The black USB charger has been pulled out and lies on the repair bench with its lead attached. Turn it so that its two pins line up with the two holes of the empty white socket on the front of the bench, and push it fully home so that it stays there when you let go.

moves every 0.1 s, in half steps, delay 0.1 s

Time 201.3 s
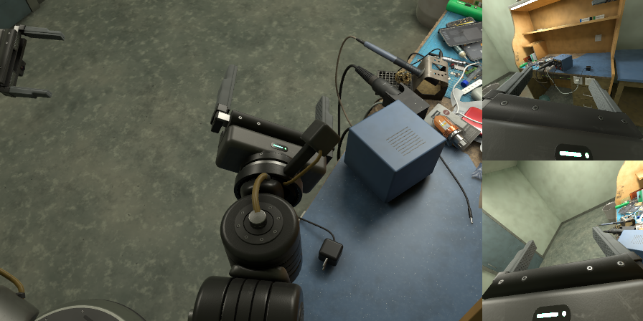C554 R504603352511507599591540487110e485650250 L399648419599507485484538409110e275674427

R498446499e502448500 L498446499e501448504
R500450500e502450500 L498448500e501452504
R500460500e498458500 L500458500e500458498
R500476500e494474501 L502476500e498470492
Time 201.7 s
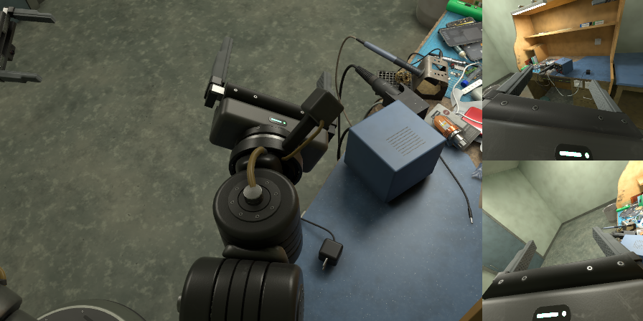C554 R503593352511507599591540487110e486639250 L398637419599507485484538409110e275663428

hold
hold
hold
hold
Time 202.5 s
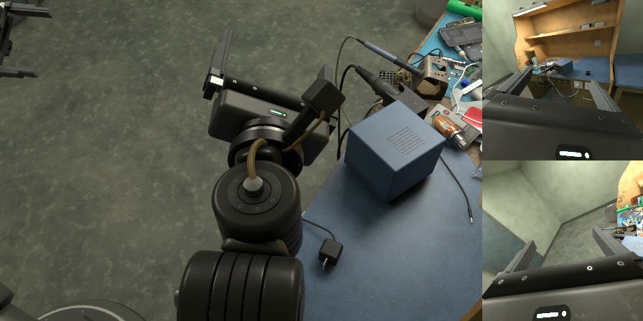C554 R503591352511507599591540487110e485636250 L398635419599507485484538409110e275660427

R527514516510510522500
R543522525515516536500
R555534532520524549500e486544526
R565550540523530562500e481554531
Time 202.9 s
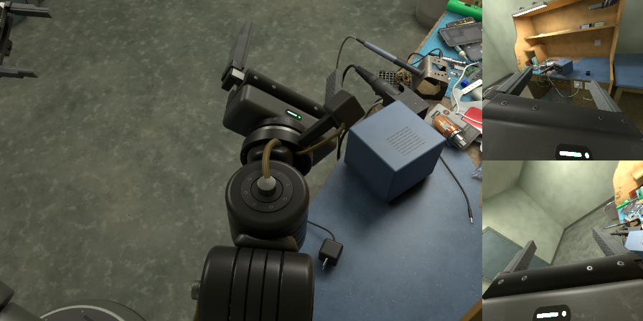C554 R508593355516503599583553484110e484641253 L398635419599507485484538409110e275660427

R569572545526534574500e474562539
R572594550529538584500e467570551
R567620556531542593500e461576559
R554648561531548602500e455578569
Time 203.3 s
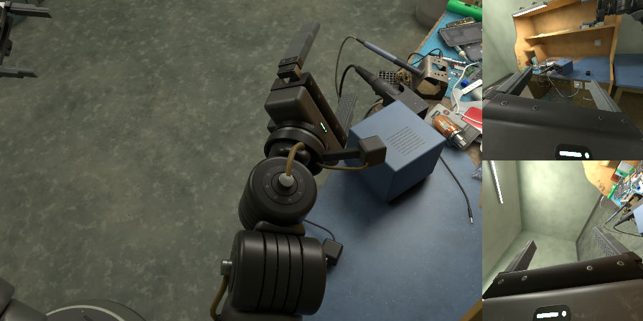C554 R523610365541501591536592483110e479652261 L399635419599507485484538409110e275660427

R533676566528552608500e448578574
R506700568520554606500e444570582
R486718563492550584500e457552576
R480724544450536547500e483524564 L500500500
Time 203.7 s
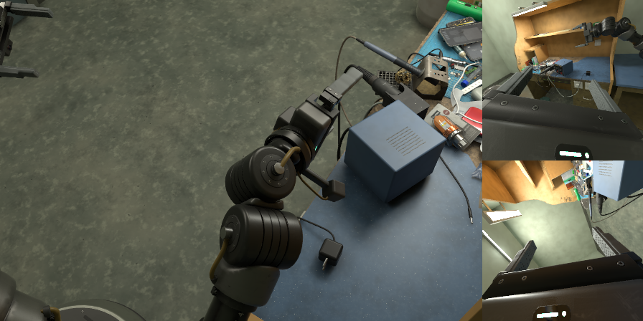C554 R529645378561525575463593499110e470667275 L399635419599507485484538409110e275660427

R481714515416520518500e506500552
R482696484400506504500e517490543
R479670458397500498500e518488541
R479646439399496498500e513490538
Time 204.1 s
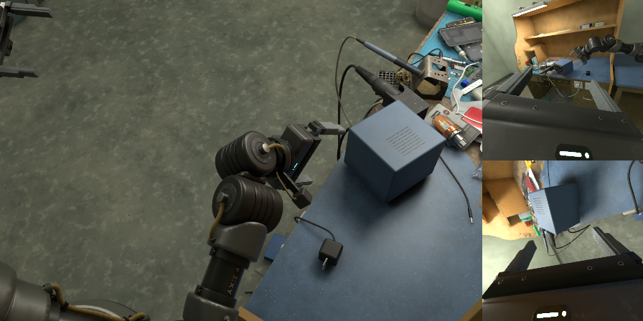C554 R525687380564566539450575456110e469669285 L399635419599507485484538409110e275660427

R480616427404496496500e511490536
R485588421413498496500e509490531
R491562422421498497500
R493540430434500498500
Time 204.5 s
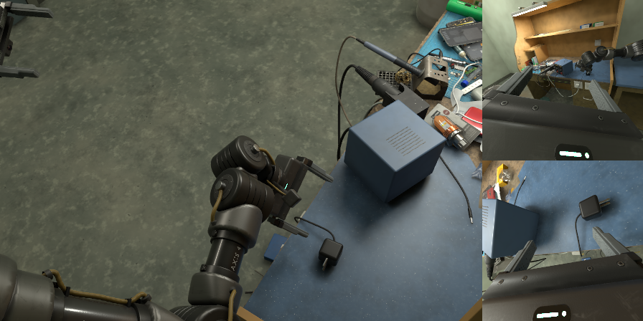C554 R522709365566575494454535419110e472666292 L399635419599507485484538409110e275660427

R495524437444500497500
R496512451456500496500
R498508466468500497500
R500504482484500500500e505496503
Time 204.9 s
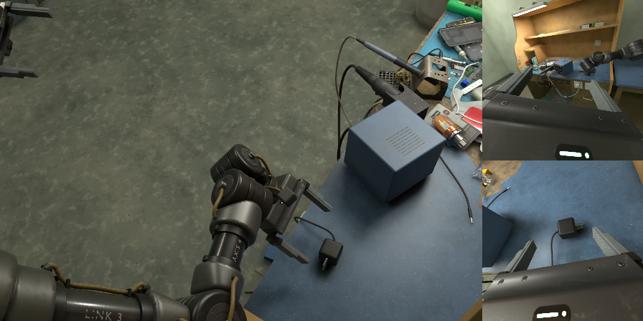C554 R521713354568566468455504411110e473665296 L399635419599507485484538409110e275660427

hold
hold
hold
R503508495500502500460
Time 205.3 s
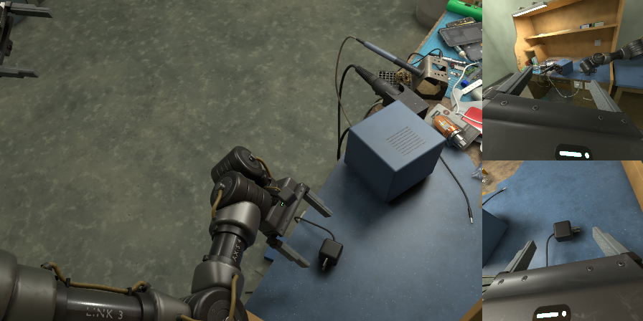C554 R521714352568564465455500411110e474665296 L399635419599507485484538409110e275660427

R508518492500502500460
R516524488500502500460
R521526487500502500460
R518520488500502500473
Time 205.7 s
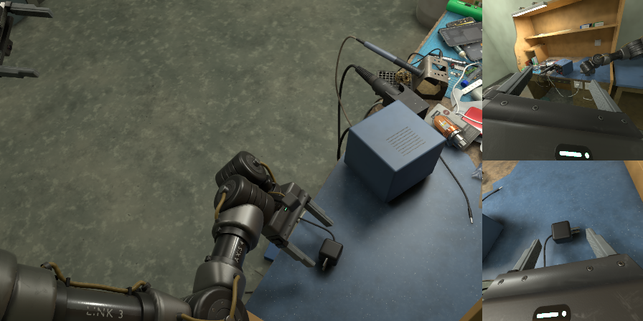C554 R523717351568564464453500412080e474664296 L399635419599507485484538409110e275660427

R511514493
R505506497
hold
hold
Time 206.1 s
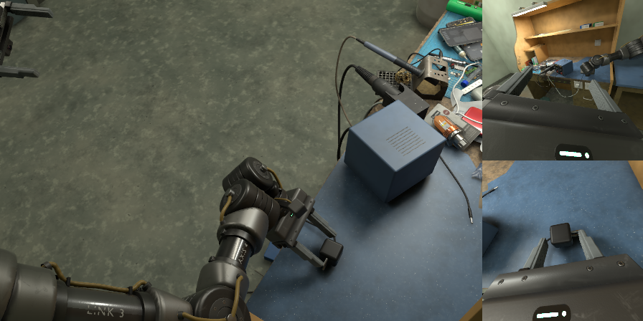C554 R525720349567564464453500412060e475664296 L399635419599507485484538409110e275660427

hold
hold
hold
hold
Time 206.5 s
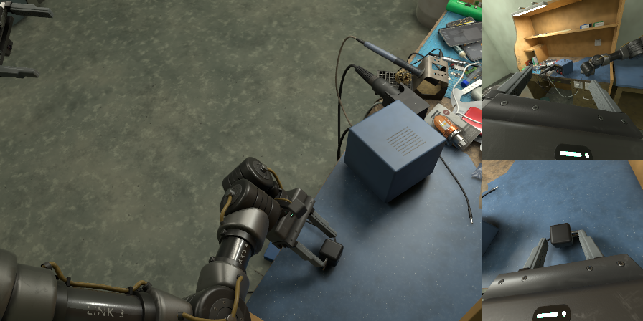C554 R525720349567564464453500412060e475664296 L399635419599507485484538409110e275660427

hold
hold
R500500500500500500460
R500500500500500500460
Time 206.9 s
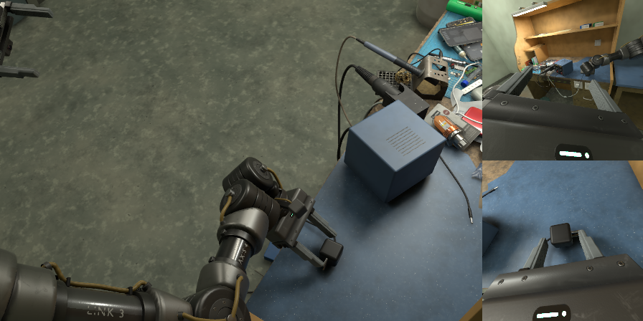C554 R525720349567564464453500412060e475664296 L399635419599507485484538409110e275660427

R500500500500500500460
R500500500500500500460
R500500500500500500490
R500500500500500500490
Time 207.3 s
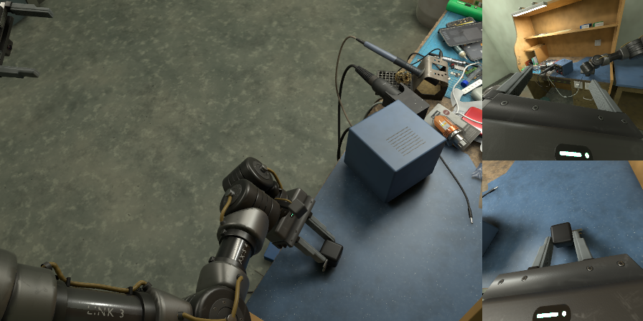C554 R525720349567564464453500412038e475664296 L399635419599507485484538409110e275660427

R500498500500496500490
R500494498500490500500
R501492498500480500500
R501490496500470500500
R501492498500464500500
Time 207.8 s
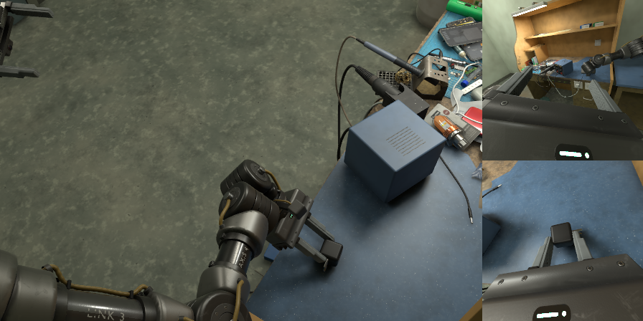C554 R525719349570564469459500409038e476663293 L399635419599507485484538409110e275660427

R500494498500462500500
R500496498500462500500
R500496498500462500500
R500498498500462500500
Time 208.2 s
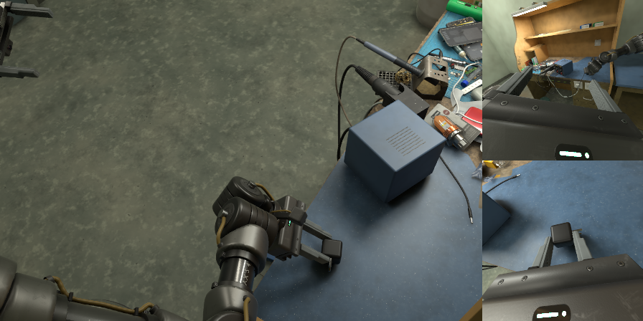C554 R525718349576564487484500401038e481657283 L399635419599507485484538409110e275660427

R500498498500462500500
R501500498500462500500
R501500498500462502500
R501502496500462502500
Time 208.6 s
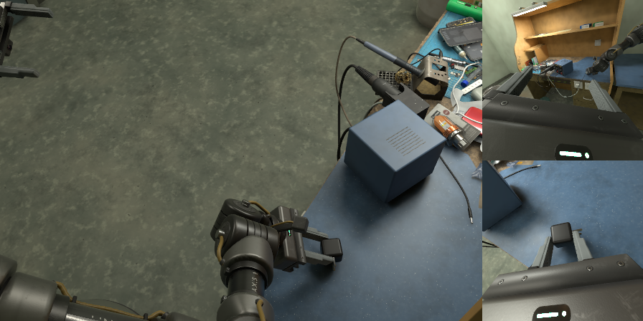C554 R525717349577564507510500400038e490643278 L399635419599507485484538409110e275660427

R499502494500462500500
R499502496500462500500
R501502496500462500500
R501504498500462500500
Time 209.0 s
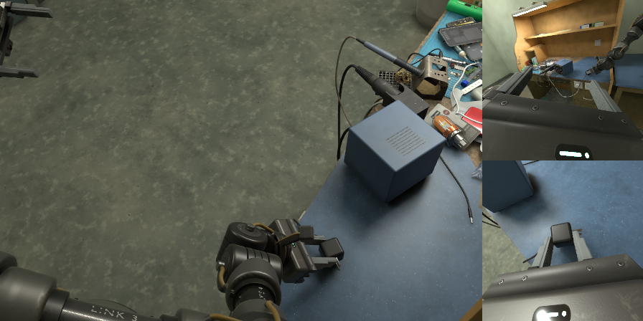C554 R525718348571564527536500407038e495632274 L399635419599507485484538409110e275660427

R501506498500462500500
R501506498500466500500
R501506498500474500500
R500504498502484500500
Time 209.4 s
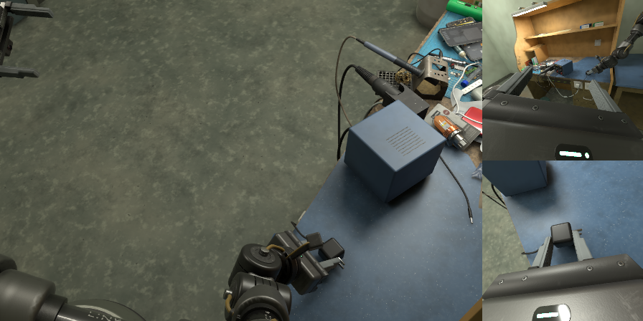C554 R526719347562565544558500419038e496628269 L399635419599507485484538409110e275660427

hold
hold
hold
R500500500500500500539
hold
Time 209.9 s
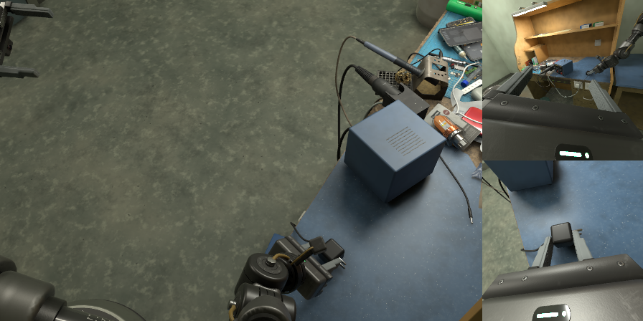C554 R526720347559564549564500423038e496627268 L399635419599507485484538409110e275660427

hold
hold
hold
hold
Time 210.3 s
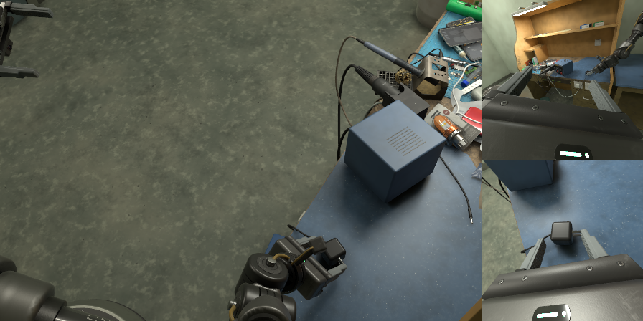C554 R526720347559564549564500423076e496627268 L399635419599507485484538409110e275660427

R498498500500504500500
R494496499500510500500
R489492497498520500500
R486490495498530500500
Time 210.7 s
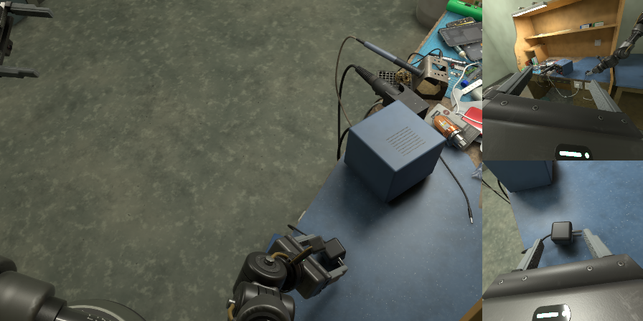C554 R526719347560564548562500422077e496628268 L399635419599507485484538409110e275660427

R487488499500538500500
R490492502500540500500
R495496505500540500500
R496498507500540500500
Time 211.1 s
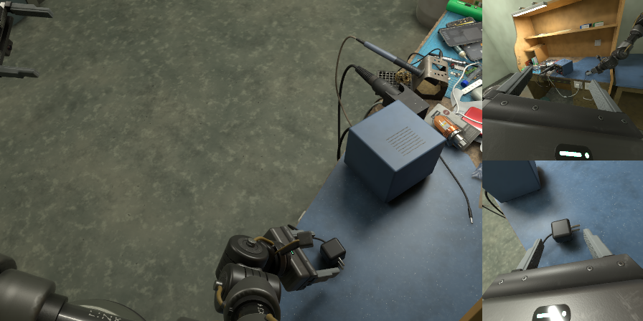C554 R523717347569564532542500409077e495630272 L399635419599507485484538409110e275660427

R496498507500538500500
R496498507500540500500
R498498507500540498500
R501500504500540498500
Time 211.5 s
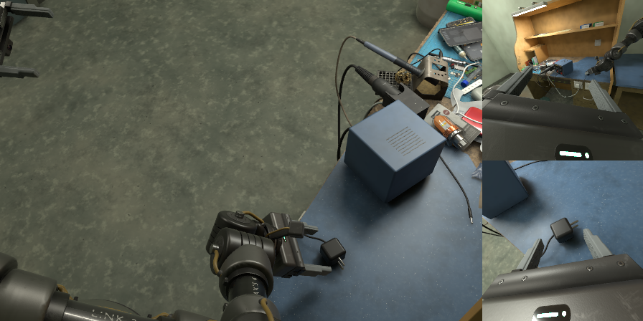C554 R522717348575565515519500402077e492640277 L399635419599507485484538409110e275660427

R503502505500538500500
R505502505500540500500
R506502507500540500500
R504502507500540500500
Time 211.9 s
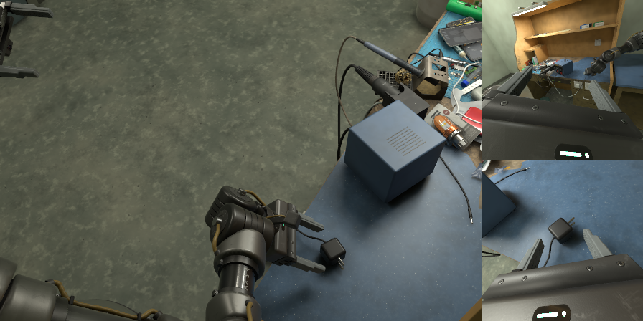C554 R523717349576564491488500401077e482656282 L399635419599507485484538409110e275660427

R503502505500538500500
R505502503500538498500
R509504502500538498500
R510508500500540500500
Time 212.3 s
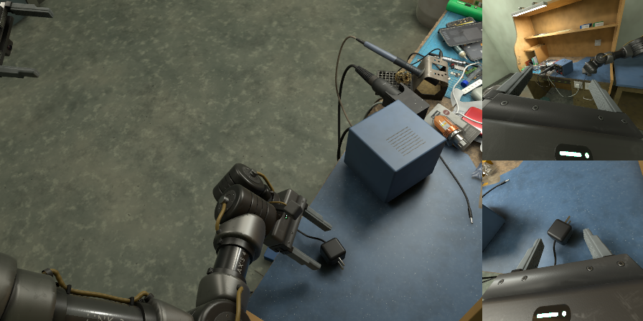C554 R524718350571564471462500408077e475663292 L399635419599507485484538409110e275660427

R512508497500540500500
R511510495500540500500
R511510495500538500500
R509510496500538500500
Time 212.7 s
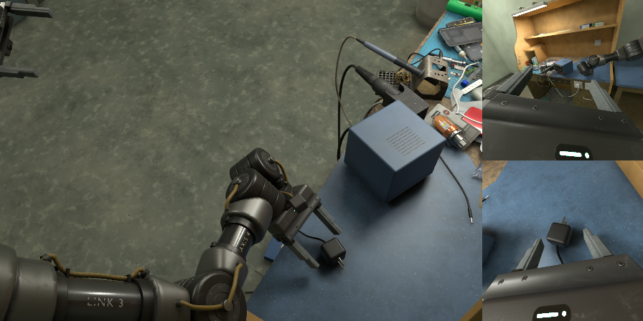C554 R526720349560564452438500422077e473664304 L399635419599507485484538409110e275660427

R509510494500538500500
R508510492500538498500
R506508492500534498500
R502506493500526500500
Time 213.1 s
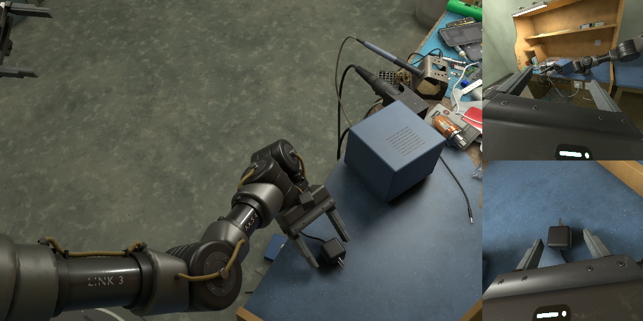C554 R528722348545564438419500441077e471662316 L399635419599507485484538409110e275660427

R501502496502516500500
R501500498500508500500
R500500500500502500500
hold
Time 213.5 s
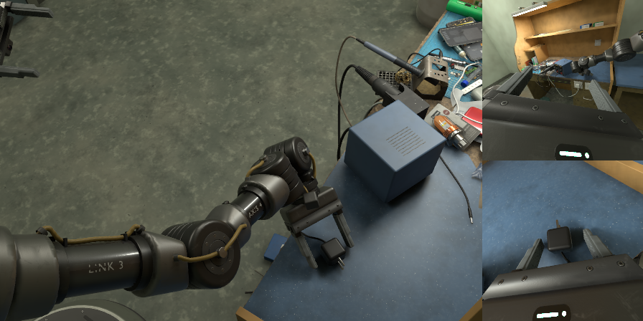C554 R528723347537564433412500452077e471659322 L399635419599507485484538409110e275660427

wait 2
R500500500500500500460
R500500500500500500460
R500500500500500500460
R500500500500500500460
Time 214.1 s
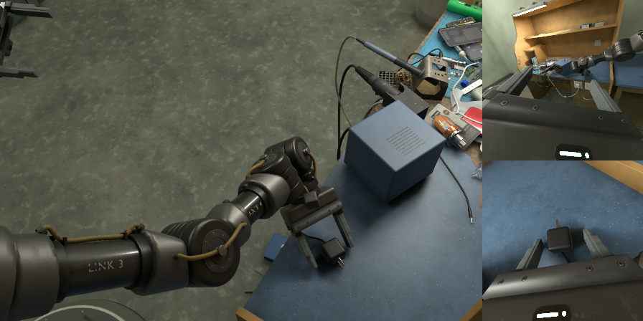C554 R528723347537564433412500452073e471659323 L399635419599507485484538409110e275660427

R500500500500500500460
R500500500500500500460
R500500500500500500490
R500500500500500500490
